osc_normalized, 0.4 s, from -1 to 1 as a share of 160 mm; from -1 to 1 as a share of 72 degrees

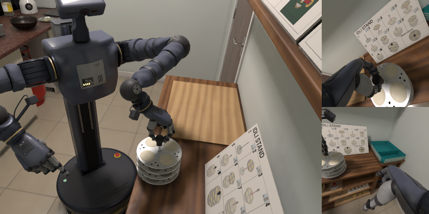R 482 -288 1021, -4 45 -89, 100 8 0, 64, tips 17 -7 125, 15 99 126, 6 44 74, -10 40 66, -21 37 55. L 553 57 999, 0 0 -100, -60 -80 0, 26, tips 14 -26 124, 24 -66 125, 6 -67 125, -10 -43 56, -22 -42 51. Base. Camera 1061 -372 1617, -62 52 -58, 61 79 5

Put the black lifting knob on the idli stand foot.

[0.001, 0.003, 0.001, 0.000, 0.000, 0.000, -0.32, 0.000, 0.000, 0.000, 0.000, 0.000, 0.000, 0.000, 0.000, 0.000, 0.000, 0.000, 0.000, 0.000, 0.000, 0.000, 0.000, 0.002, 0.000, 0.000, 0.000, 0.000, 0.77, 0.000, 0.000, 0.000, 0.000, 0.000, 0.000, 0.000, 0.000, 0.000, 0.000, 0.000, 0.000, 0.000, 0.000, 0.000, 0.000, 0.000, 0.001]
